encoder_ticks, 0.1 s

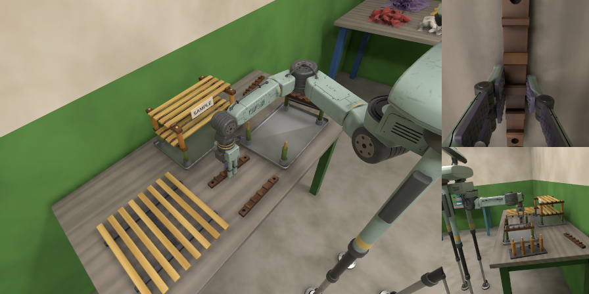R joints 20 94 -93 112 92 -85 -1, 598 271 780, 0 0 -100, 100 5 0, 23. Torso joints 614. Base. Camera 99 607 1552, 58 -36 -73, -61 -78 -10
2275,3113,984,3325,3095,1078,2040,23,614,0,0,2048

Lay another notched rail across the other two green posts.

2277,3121,1000,3326,3108,1067,2040,0,614,0,0,2048
